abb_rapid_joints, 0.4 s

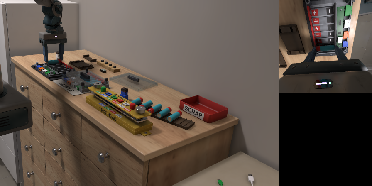R joints -59 44 -29 96 28 47 111, 485 338 944, 0 0 -100, -100 6 0, 63. Torso joints 585. Base. Camera -175 -923 1336, 65 67 -36, 74 -67 7
MoveAbsJ [-58.6,44.4,-28.7,96.3,27.7,46.5,110.9], vmax, fine, tool0;
g_MoveTo 62.7;
Set_torso [585.4];
Set_base [0.0,0.0,0.0];

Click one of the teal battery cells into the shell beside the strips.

MoveAbsJ [-58.4,44.9,-28.4,96.5,28.0,45.8,110.6], vmax, fine, tool0;
g_MoveTo 52.7;
